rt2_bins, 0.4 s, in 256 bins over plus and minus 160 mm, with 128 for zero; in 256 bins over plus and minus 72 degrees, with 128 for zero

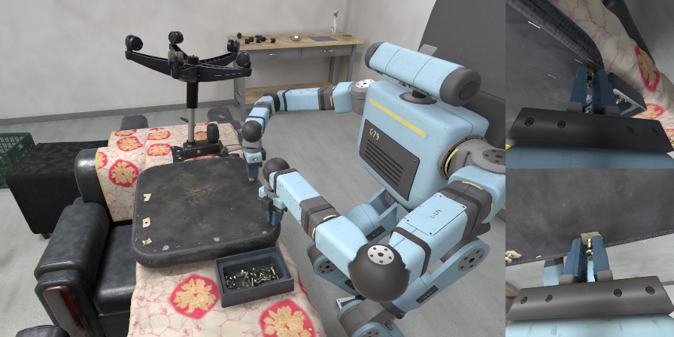R 523 -209 99, 0 0 -100, -2 -100 0, 12. L 512 49 94, 0 0 -100, -52 85 0, 11. Camera 748 767 753, -19 -82 -54, -97 23 0

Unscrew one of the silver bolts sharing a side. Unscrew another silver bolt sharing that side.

0 128 128 128 128 128 220 255 128 128 128 128 127 219 255
